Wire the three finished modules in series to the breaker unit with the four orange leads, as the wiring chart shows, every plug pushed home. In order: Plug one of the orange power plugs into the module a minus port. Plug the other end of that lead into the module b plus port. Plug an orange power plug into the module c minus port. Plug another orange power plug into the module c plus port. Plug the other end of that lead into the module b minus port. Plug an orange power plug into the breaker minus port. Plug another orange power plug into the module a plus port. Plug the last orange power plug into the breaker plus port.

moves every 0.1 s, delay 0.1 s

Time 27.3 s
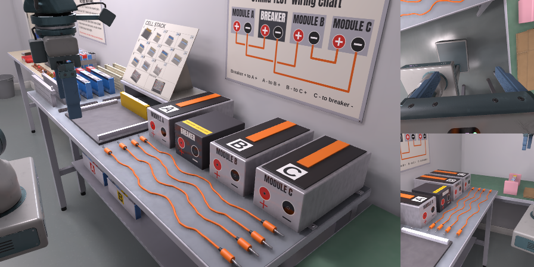C525 R437556395500600500547500411110e352495418

hold
R500502500
R500507500e500507500
R500514500e500515500
R500520500e500520500
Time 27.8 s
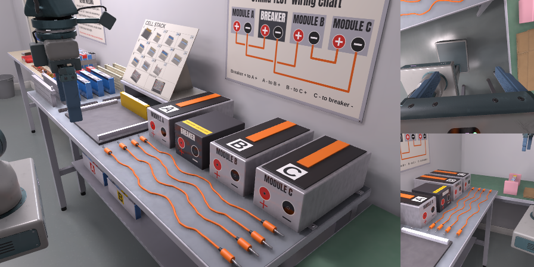C525 R437558395500600500547500411110e352496418

R500524500e500521500
R500526500e500521500
R500523500e500521500
R500520500e500521500
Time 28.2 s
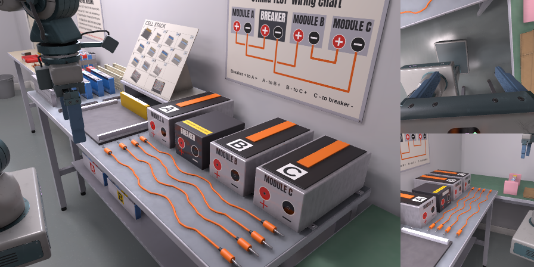C525 R437568395500600500547500411110e353505418

R500520500e500521500
R500521500e500521500
R500520500e500521500
R500521500e500521500
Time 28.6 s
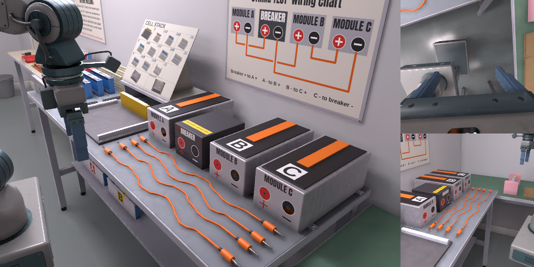C525 R437577395500600500547500411110e352514418

R500521500e500521500
R500521500e500521500
R500520500e500521500
R500518500e500521500
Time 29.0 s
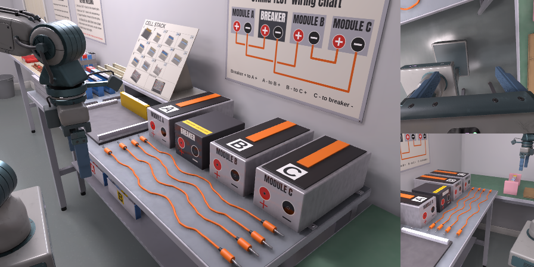C525 R437586395500600500547500411110e352523418

R500513500e500521500
R500507500e500513500
hold
hold
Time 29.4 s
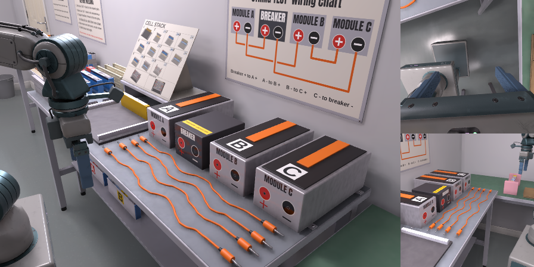C525 R437591395500600500547500411110e352531418

hold
hold
R499503513501496499496
R498505528502491497490
R497506541502487496500
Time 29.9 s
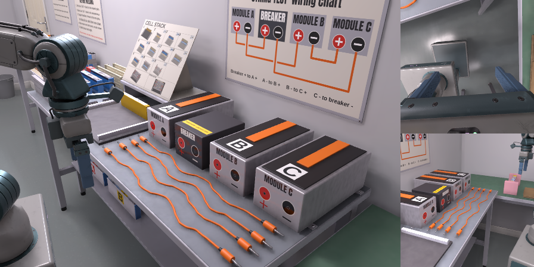C525 R437591397500600501548500413106e352531418

R497507548503484495493
R496508552504483495500
R496508553505482496494
R496509553505482496500
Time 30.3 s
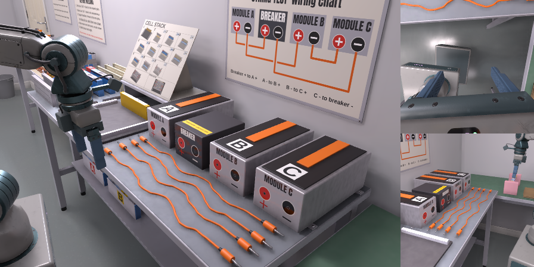C525 R435594416506600505567500425093e344532416

R497509553505482496493
R496508554506483496500
R496508554506483497494
R496509554506482497500
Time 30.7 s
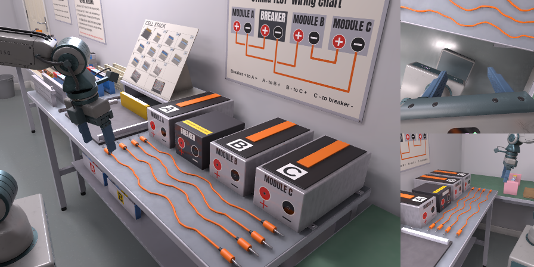C525 R433599442510598516585500448074e343533414

R497509554506482497493
R497509554507482498500
R497508554507482498494
R497508554507482498500
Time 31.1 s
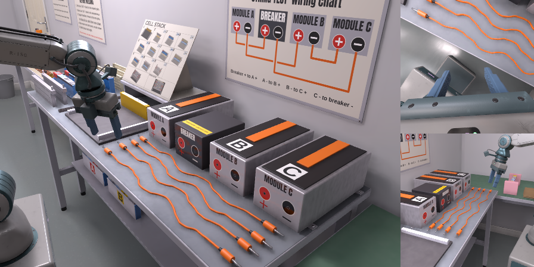C525 R432602462508597525595500469067e348532414

R496508554507482499493
R497509553507483500500
R497509554507483500494
R497509554507482500500
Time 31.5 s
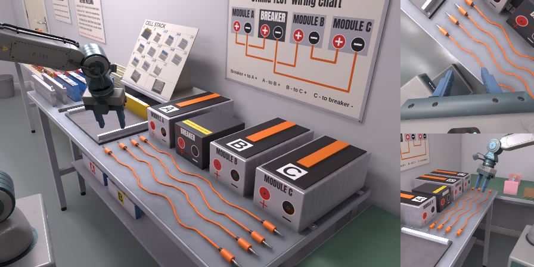C525 R430606485501594535600501495054e358530418

R496509553507482500494
R497511551507483501500
R497513548506483501495
R498517544506482502500
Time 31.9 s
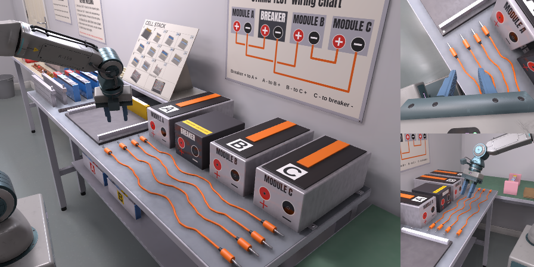C525 R428610508490590543598500521042e372530427

R498521540507482502500
R499527533507483502500
R499531526506483503500
R500532515505485503500
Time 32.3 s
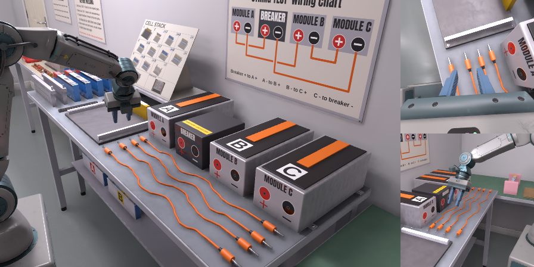C525 R427620526474585546587500549037e390536441

R500529507504489502497
R499517501502494501500
R500506500
hold
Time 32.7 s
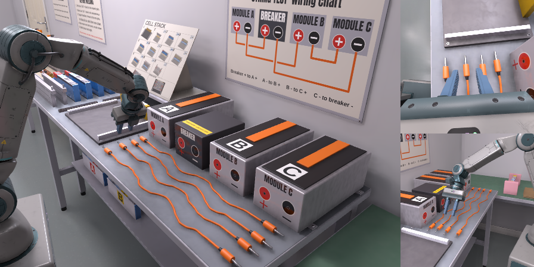C525 R427630529465582545579500561034e397539445

hold
hold
hold
R496512502
R492524505500499500500
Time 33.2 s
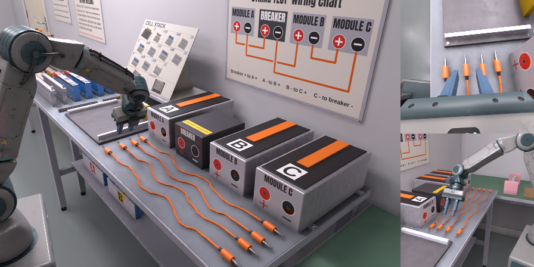C525 R427630529465582545579500561034e397539445

R491533507
R492535506500499500500
R494530503
R497523501
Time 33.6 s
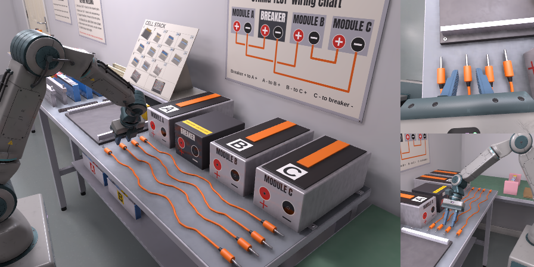C525 R423644532464582545578500562034e401542449

R500512499
R501504500
hold
R500500500500500500466
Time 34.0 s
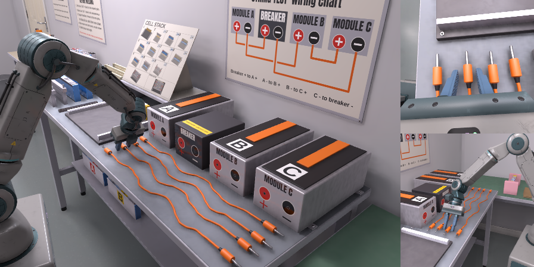C525 R423649532464582545578500562034e404544451

hold
hold
hold
hold
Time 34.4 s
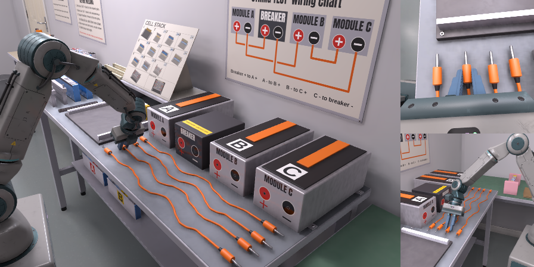C525 R423649532464582545578500562017e404544451

hold
R502490500500505500500
R504481500500510500500
R505479499501514500500
R506484500501517500500
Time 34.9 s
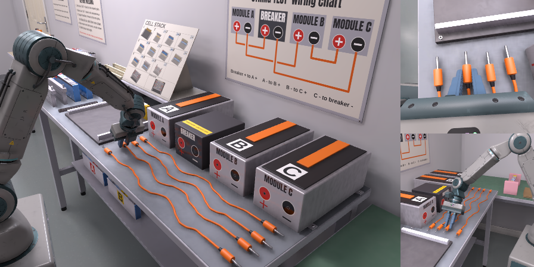C525 R423645532468582547583500556017e401542449

R507486500500518500500
R507486500500518500500
R508487500500518500500
R508489499500518500500
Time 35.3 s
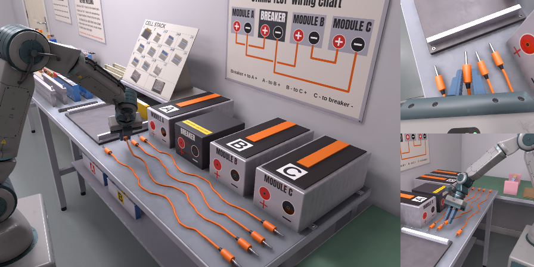C525 R426639532481582555594500533017e394538445

R509490498500518500500
R510491497500518500500
R510493496500518500500
R511495496500518500500
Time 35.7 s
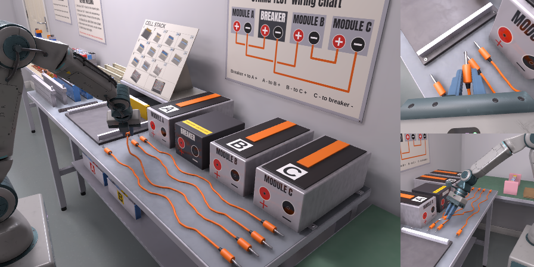C525 R431634531498582558600500503017e387535441

R511496495500518499500
R512497494500518499500
R512499493500518500500
R514500493500518500500
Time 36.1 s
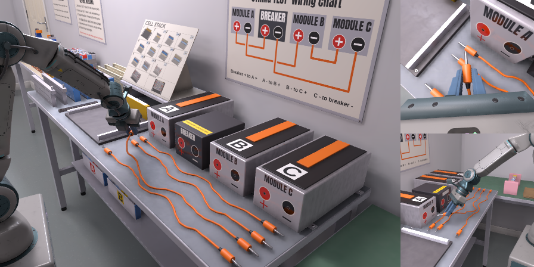C525 R435633529512582557598500480017e383534440

R514501492500518500500
R513501493500518500500
R513502494500518500500
R513503496500518500500
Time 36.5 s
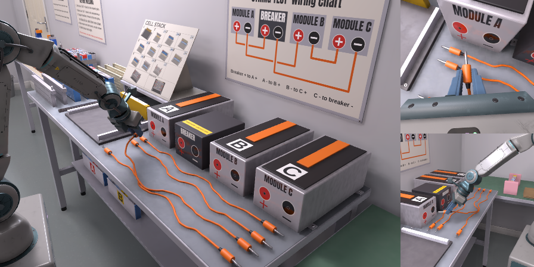C525 R441633526526582552589500455017e380533441

R512504498500518500500
R512504501500519500500
R512505504500519500500
R510505505500517499500
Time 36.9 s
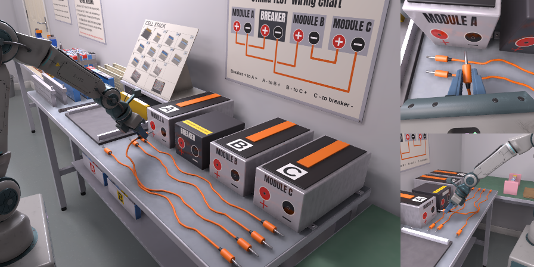C525 R446634525539582543574500433017e376535447

R506503503500511499500
R502501501
hold
hold
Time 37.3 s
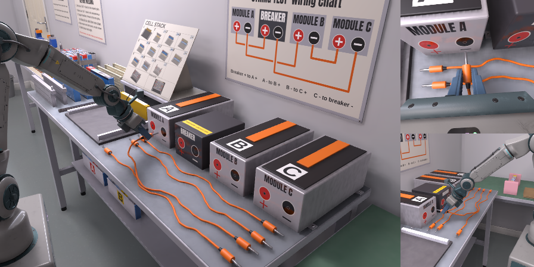C525 R449636527546581536562500421017e371537456

R504501504500500501500
R509502508500501501500
R510502509500501501500
R508501507
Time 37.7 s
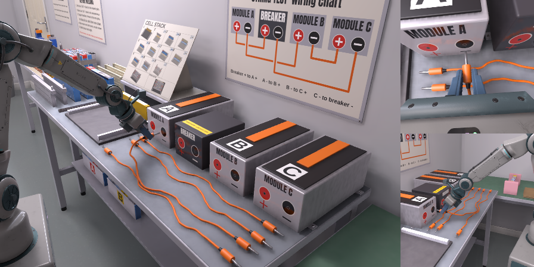C525 R451637528545582535561500421017e373538458

R508500506
R510500507
R510499509
R512500509
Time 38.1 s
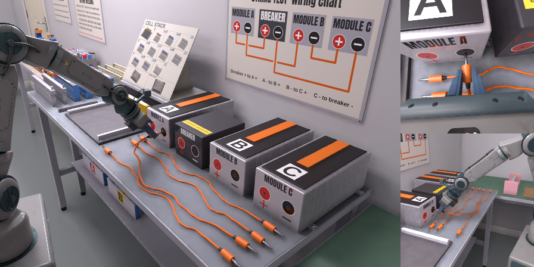C525 R454637531545582535561501421017e375539460

R513500510
R513500510
R513500510
R512501509
